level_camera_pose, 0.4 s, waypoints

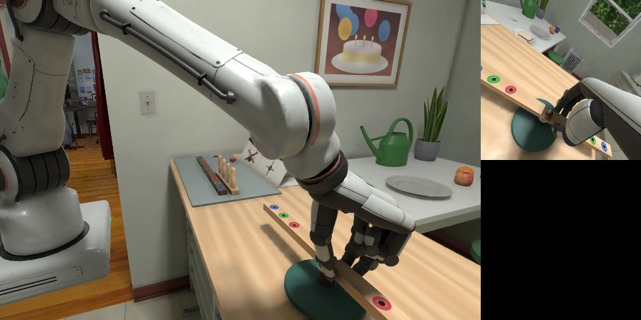R 173 284 350, 1 100 2, 94 -2 34, 23, tips 20 45 176, 34 89 178, 9 90 177, -15 61 79, -31 59 72. Base. Camera 367, 0 28 96, 100 -1 0
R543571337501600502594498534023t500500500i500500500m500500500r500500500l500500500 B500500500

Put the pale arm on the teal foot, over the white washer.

R543571337501600502594498534027t500498500i500503500m500502500r500501500l500500501
